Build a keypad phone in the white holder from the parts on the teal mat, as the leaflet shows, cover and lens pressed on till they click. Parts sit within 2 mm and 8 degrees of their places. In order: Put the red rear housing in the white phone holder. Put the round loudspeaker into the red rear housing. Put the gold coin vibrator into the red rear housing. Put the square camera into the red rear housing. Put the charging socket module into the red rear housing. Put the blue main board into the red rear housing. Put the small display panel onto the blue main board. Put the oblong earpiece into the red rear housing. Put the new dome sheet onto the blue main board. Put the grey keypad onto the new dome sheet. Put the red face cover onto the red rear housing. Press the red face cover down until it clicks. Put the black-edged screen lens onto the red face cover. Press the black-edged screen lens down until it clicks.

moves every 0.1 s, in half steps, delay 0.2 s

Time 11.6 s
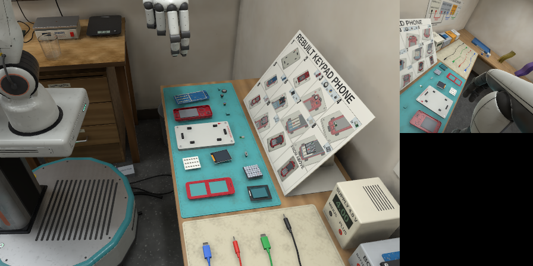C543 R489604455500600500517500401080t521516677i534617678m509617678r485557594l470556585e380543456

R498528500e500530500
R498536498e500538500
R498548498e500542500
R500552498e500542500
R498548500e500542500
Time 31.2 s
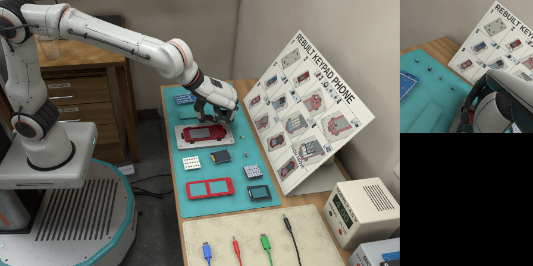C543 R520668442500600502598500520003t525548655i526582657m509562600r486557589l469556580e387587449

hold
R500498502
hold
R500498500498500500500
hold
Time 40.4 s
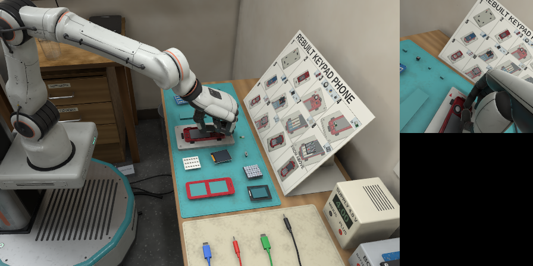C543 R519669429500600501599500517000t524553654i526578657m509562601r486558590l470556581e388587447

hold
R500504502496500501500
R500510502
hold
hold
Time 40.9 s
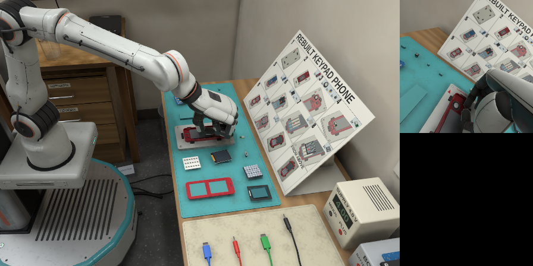C543 R518669428499600500599501516000t524553654i526578657m509562601r486558590l470556581e389587447

hold
hold
Rt501501500i500499500m500500499r500500499
hold
Rt500499500i500501500m500500501r500500501
Ri500502500m500500501r500500501
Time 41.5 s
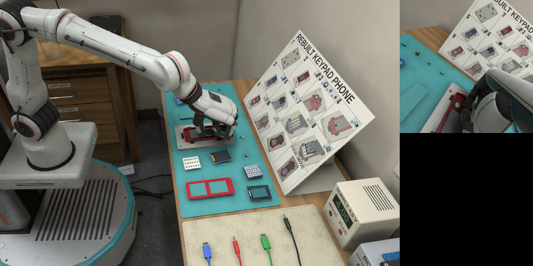C543 R518670428499600499599501517000t524553654i526578657m509562601r486558590l470556581e389587447

Rt500497500i500503500
Rt500497500i499505500m500500502r500500502l500500502
Rm499500503r500500503
Rl500500502
Rm500500502r500499502l501499502
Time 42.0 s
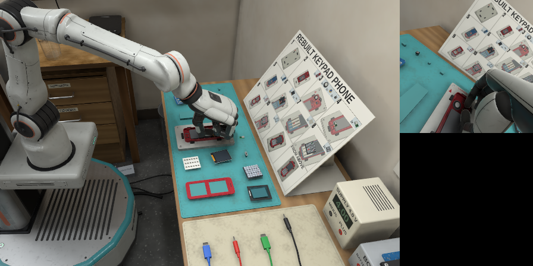C543 R518670428499600499599501517000t524551654i526580657m509562601r486558590l470556581e389587447

R500492502500500498500
R500486502501500494500m500500501
R506486503503500482500
R510494501504500470500
R510500501507500469500
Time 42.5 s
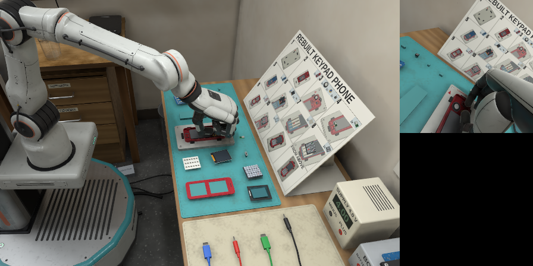C543 R519669429501600499599499517002t524550654i525584657m509562605r486557594l470555584e388587447

R508504499506500471500
R504508499503500482500
R500512498
R502508500
hold
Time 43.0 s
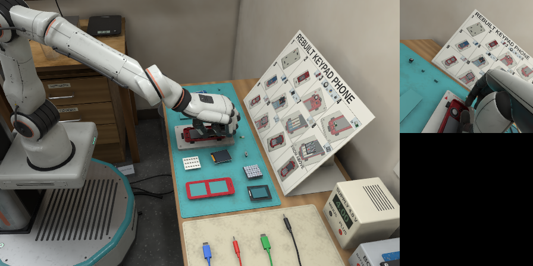C543 R523669429524597503596476516002t524550654i525584657m509562605r486557594l470555584e382586448

R500506502
R497506504500500498500
R496506501t500500501
R496506499
R498506498
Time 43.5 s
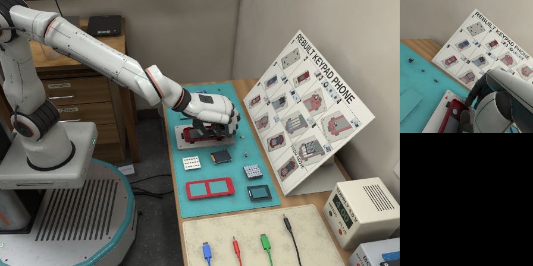C543 R523670429524597503596476516002t524550654i525584657m509562605r486557594l470555584e382586448

R501506496
R502498498
R502492502t499498501
R499492504
hold
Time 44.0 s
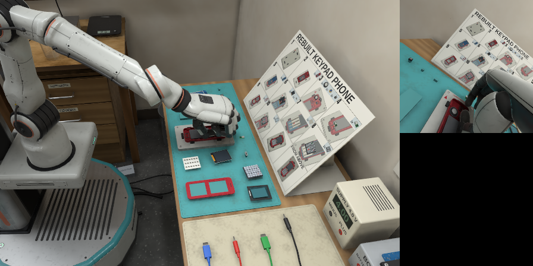C543 R523669429524597503596476516001t525550655i525584657m509562605r486557594l470555584e382586448

Rt500500499
hold
R498496502500502500500
R498488514500510502500
R500482526501520504500
R499484532501524504500
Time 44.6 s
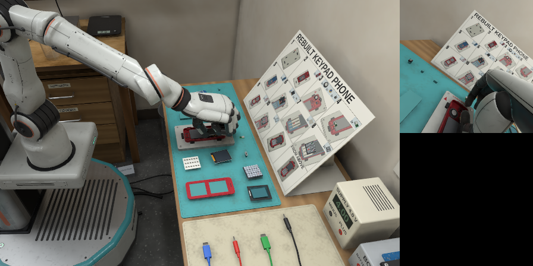C543 R523668429525597503596475516002t524549654i525584657m509562605r486557594l470555584e381586449

R499492534499524504500
R499496532499522504500
R501498533501522504500
R501498533501524504500
R499496534501524504500
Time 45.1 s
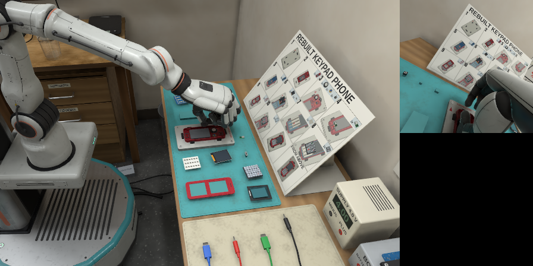C543 R523666436521598500598479498002t524549654i525584657m509562605r486557594l470555584e377585451

R499498536503526505500
R500498540503530505500
R502498543501532504500
R502498541501532506500
R501500547503536507500
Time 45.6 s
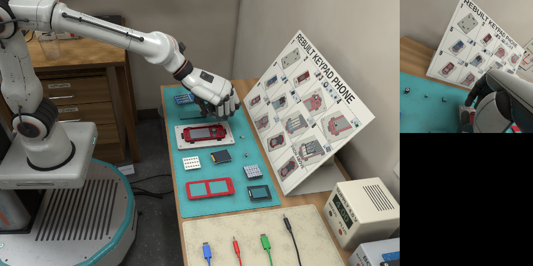C543 R523666445517599498595483474002t524549654i525584657m509562605r486557594l470555584e378586453

R501500563505546509500
R501500577506556511500
R502502581506562513500
R502504581506562515500
R501510577506556513500
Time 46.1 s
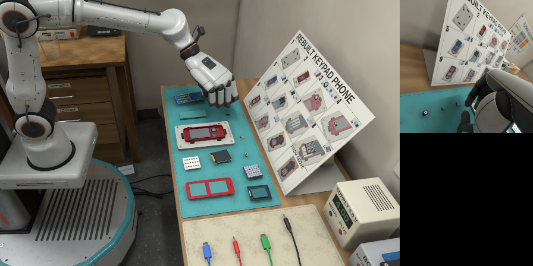C543 R523665460510599496580489440002t524549654i525584657m509562605r486557594l470555584e389587457

R499516564506546511500
R498516542505530507500
R498510516503512505500
hold
hold
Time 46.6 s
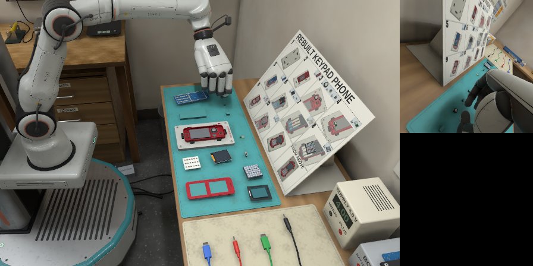C543 R523667479501600498541498409002t524549654i525584657m509562605r486557594l470555584e409596469

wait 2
R498498498
hold
Ri501500500m499500500
R498498498
Ri500499500
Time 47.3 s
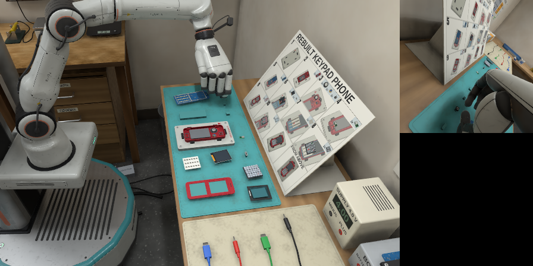C543 R523668480499600499539499408002t524549654i525584657m509562605r486557594l470555584e410596469

Ri499500500m500500501
R502500500
R518508505
R529514508502500500500
R521518507i501500499
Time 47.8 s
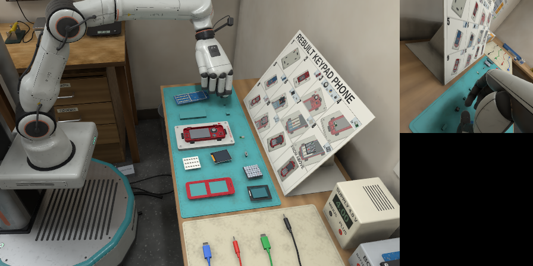C543 R523668480499600499539499408002t524549654i526584657m508562606r486557594l470555584e410597469

R508514503
R498506500
hold
Ri499500500
hold
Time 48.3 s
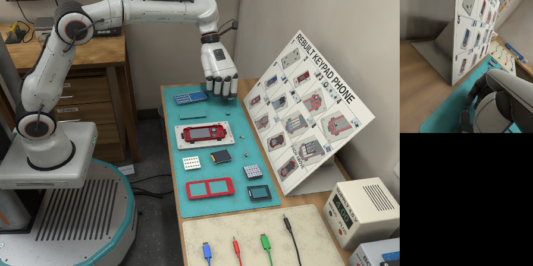C543 R527672482499600500539500408002t524549654i526584656m508562606r486557594l470555584e415600471

Rt500503500i499498500
Rt500505500i500496500
hold
Rt500504500i500495500
Ri501495500
Rt500503500i501495500
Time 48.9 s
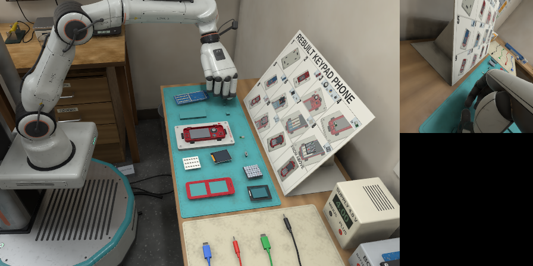C543 R527672482499600500539500408000t524554654i526581656m508562606r486557594l470555584e414599471

Rt500500499i501499499m500500499
Rm500500497r499501498l500501498
Ri499500499m500500496r499501497l500501497
Rt500502500i499498500m500500496r500501496
Rl501500498
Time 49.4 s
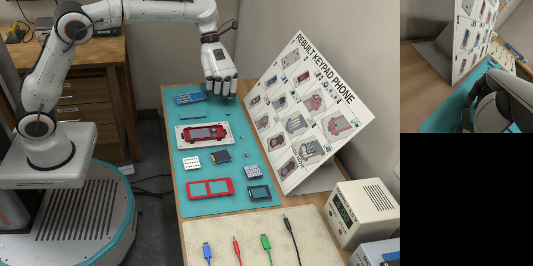C543 R527672482499600500539500408000t524554654i527579656m509562603r486557592l470556583e414599471

hold
Rt501502499m500500499r500500499
R499496496l500500499
R498482490
R497470477500504500500
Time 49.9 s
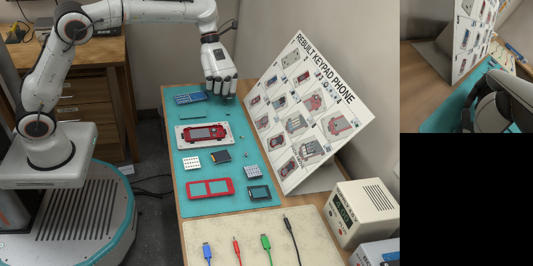C543 R527672482499600500539500408000t524554655i526579657m509562600r486558589l470556581e414599471

R495470449500508500500
R492480420500512500500
R491488400500516500500
R489494393500516500500
R490500389500516500500
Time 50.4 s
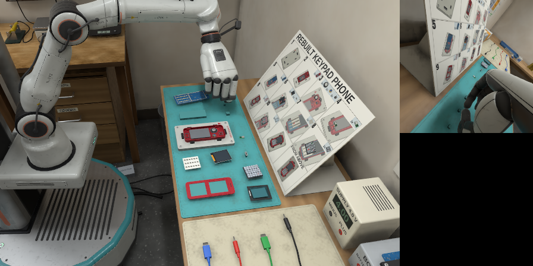C543 R526667469499600500532500405000t525554655i526579657m509562600r486558589l470556580e413598467

R492500392500516500500
R492500392498516500500
R491500400498516500500
R491504424498512500500
R495510453498508500500
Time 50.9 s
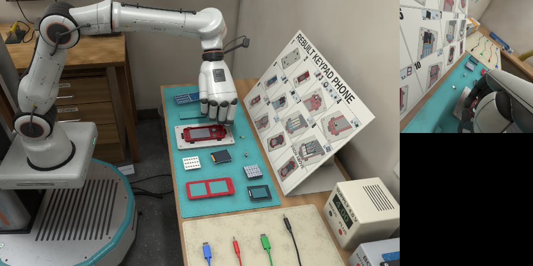C543 R524667440499600501518501402000t525554655i526579657m509562600r486558589l470556580e411595459

R497506479
hold
R498498500
hold
hold
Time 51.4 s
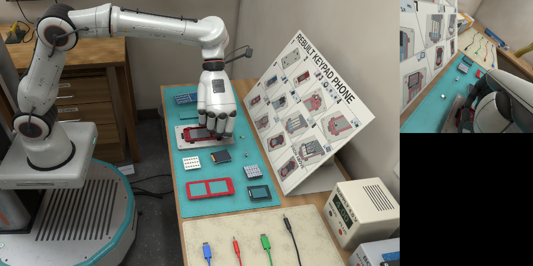C543 R524668431499600501513501401000t525554655i526579657m509562600r486558589l470556580e411595456

R498504500
R498508502498500500500
R500506502
hold
R498502500
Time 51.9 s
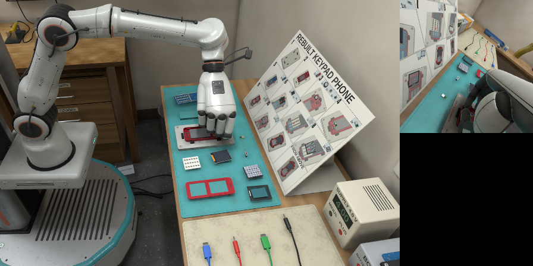C543 R523670431499600500513500401000t525554655i526579657m509562600r486558589l470556580e411595456

hold
Rt500502499
Rt500501500i500499500
Rt500499500i500501500
Rt500498500i500502500
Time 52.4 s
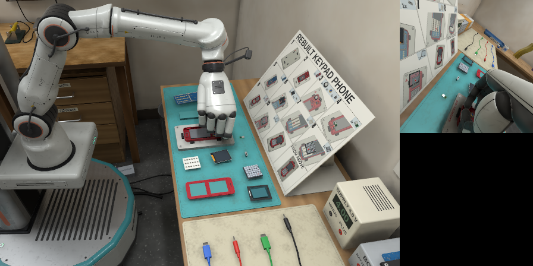C543 R524670431499600499513499401000t525554655i526578657m509562600r486558589l470556580e411595456

R498500500t500497500i499503500
Rt500497500i499504501
Rt500496500i499505501
Ri499505501
hold
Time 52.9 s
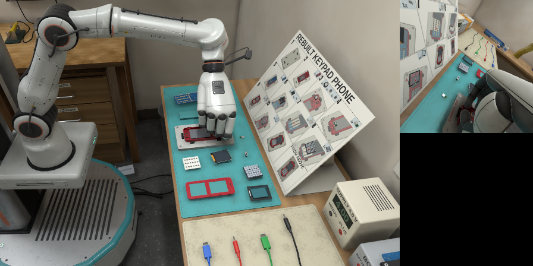C543 R524670431499600499513499401000t524551655i526581656m509562600r486558589l470556580e411596456

Rt500501500i499503501
R498498498t500501500
R498492498498500500500
R499486496494500499500
R497488492482498497500m500500502r500500501l500500501
R496496487472496496500i500499500m500500503r500500503l500500502
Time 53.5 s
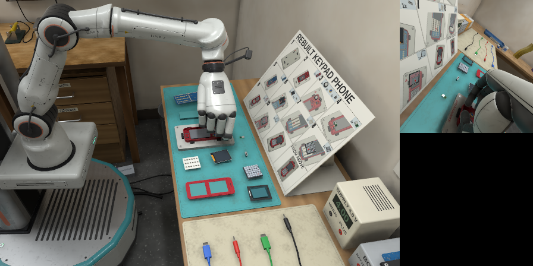C543 R523669431499600499513499401003t524550655i525585657m509562600r486558589l470556580e411596456

R496502487468494495500m500500503l500500502
R496504487470496496500i500498499m500500503r500500503l500500502
R497508493482498497500m500500503l500500502
R498512498r500500502
R499512496i500499500l501499501
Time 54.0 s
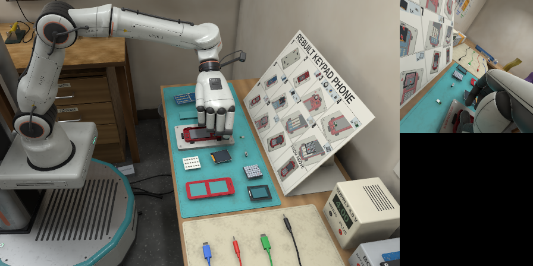C543 R523668427503598479516479404002t524550655i525585657m509561603r486558591l469556582e410595458

hold
R500510498t500499500
R500508502
R497508504
R495508505t501497501
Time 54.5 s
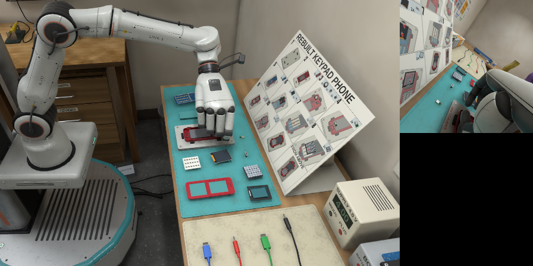C543 R523669426503597475516475405000t524551654i525584657m509561605r486557594l470555584e410595458

R494508501t501496502
R494506499t500495502
R496498499t500494503
R500492500t499494502
hold
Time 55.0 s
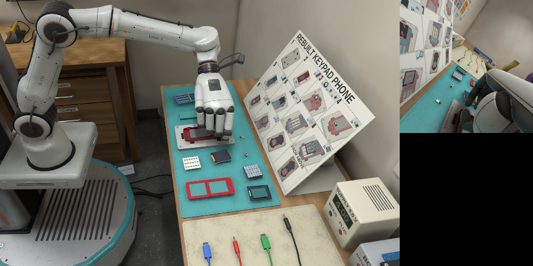C543 R523669426504597475516475405000t525552654i525584657m509561605r486557594l470555584e409595458

hold
Rt500502500
Rt500503499
R498498500
R510492501508502501500
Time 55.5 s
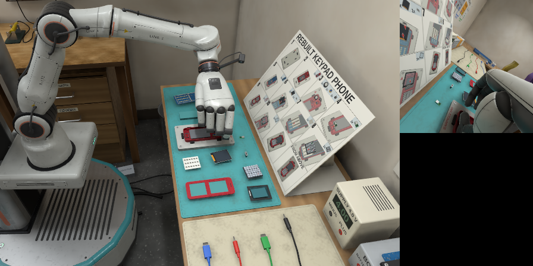C543 R523668426503596474516474405004t524547656i525584657m509561605r486557594l470555584e410595459

R527480506520506503500
R546488507530510504500
R555510508536510503500
R544520506530508502500
R520508503
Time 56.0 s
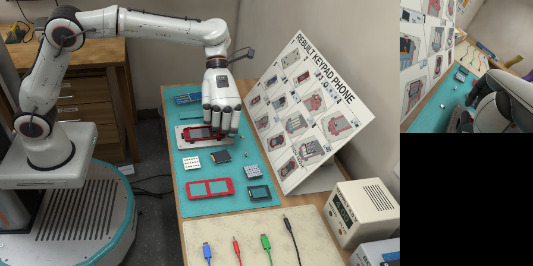C543 R529666428500599486512486402002t524549655i525584657m509561605r486557594l470555584e416598458

hold
hold
R500500498
R512506498502498498500
R526514500502496498500
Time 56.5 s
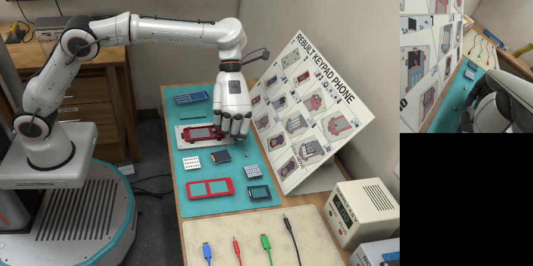C543 R535669430499600499508499400002t524549655i525584657m509561605r486557594l470555584e424603456

R528518500
R524516502500496498500
R512512502
R502510500
R498506500
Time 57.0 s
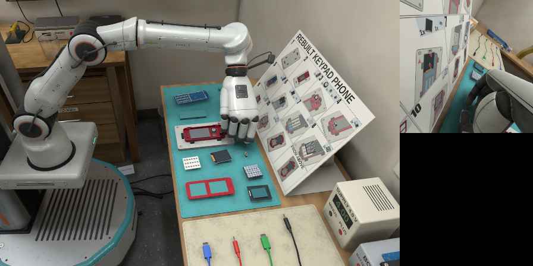C543 R540673430499600500511500401002t524549655i525584657m509561605r486557594l470555584e428607456

hold
R498498500500500500500
hold
Rt500502500i501497500
Rt500504500i501495500
Rt500504500i501495500
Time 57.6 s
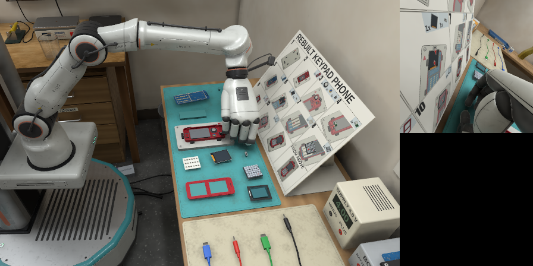C543 R541674430500600500512500401002t524550655i525584657m509561605r486557594l470555584e428607456

Rt500504500i500494500
Rt500503500i500495500
Rt500504500i500495500
Rt500500499i500498499
Rm500501498r500500498l500500499
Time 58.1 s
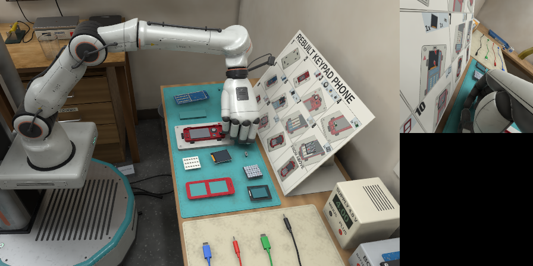C543 R541674430500600500512500401000t524554655i526577658m509561605r486557594l470555584e428607456

Rm500501497r499500497l500501497
Rt500503499i500497499m500500497r499500496
Rm500500497
R498494500
R490480499500492500500
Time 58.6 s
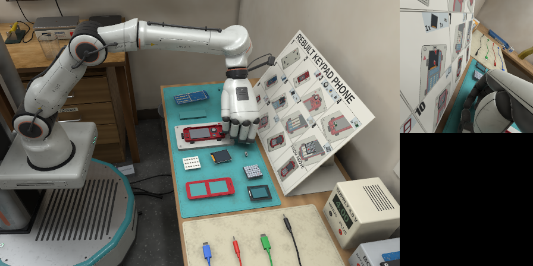C543 R541674430500600500512500401000t524554655i526576657m509562602r486557590l469556581e428607456

R480464497500480498500
R462460496500464498500
R448468498500450500500
R437480499500440500500
R432490498500432498500
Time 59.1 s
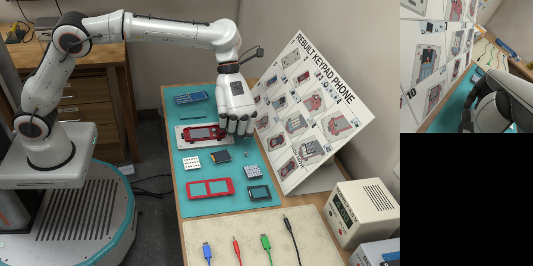C543 R537669430500600500526500404000t524554655i526576658m509562600r486557590l469556581e419600455

R430498498500430498500
R427500499500430498500
R430498498502434498500
R442496497502444498500
R448498498502448500500
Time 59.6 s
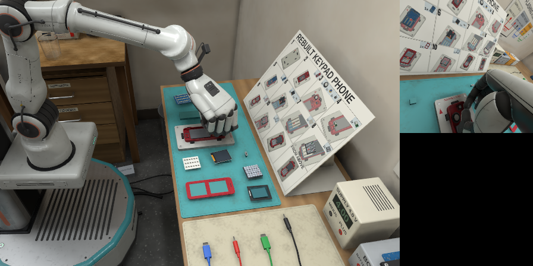C543 R518667430500600500582500443000t524554655i526576658m509562600r486557590l469556581e388587452

R450500499502452500500
R450500497500452500500
R454500497500454500500
R458502498502456500500
R460506498502460500500
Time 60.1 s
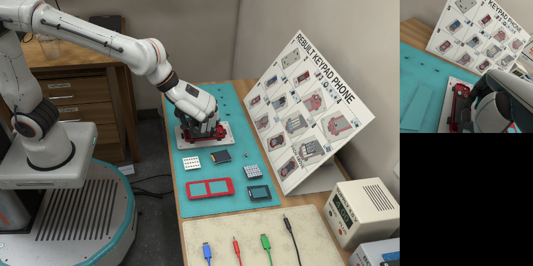C543 R504667429500600499599500487000t524554655i526576658m509562600r486557590l469556581e371585452

R468510499502470500500
R484506500504484503500
hold
hold
hold
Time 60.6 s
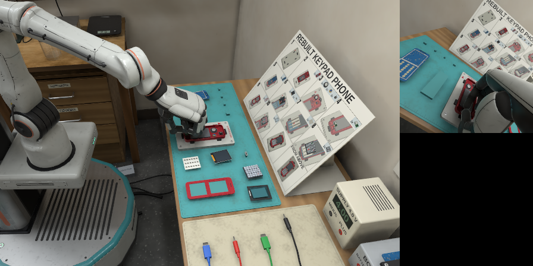C543 R496668429500600500599500514000t524554655i526576658m509562600r486557590l469556581e368585453

R500502502
R502506502
R500506502498502500500
hold
R500498502500500500500
